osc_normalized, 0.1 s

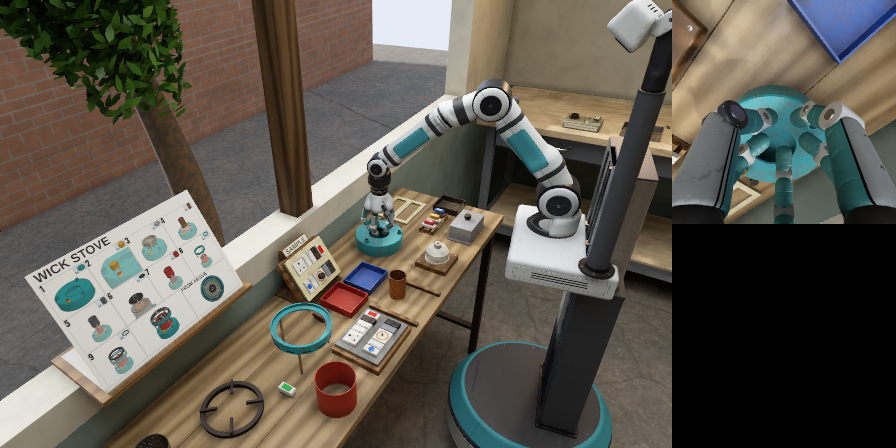R 612 34 116, 0 1 -100, 94 -34 0, 32, tips 0 -24 147, 23 -7 146, 14 19 147, -14 19 147, -23 -7 146. Base. Camera 156 1370 1056, 36 -76 -54, -92 -39 -5

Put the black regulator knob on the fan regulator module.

[0.040, -0.146, 0.001, 0.005, 0.004, -0.049, 0.59, 0.000, 0.000, 0.000, 0.000, 0.000, 0.000, 0.000, 0.000, 0.000, 0.000, 0.000, 0.000, 0.000, 0.000, 0.000, 0.000, 0.000, 0.000]
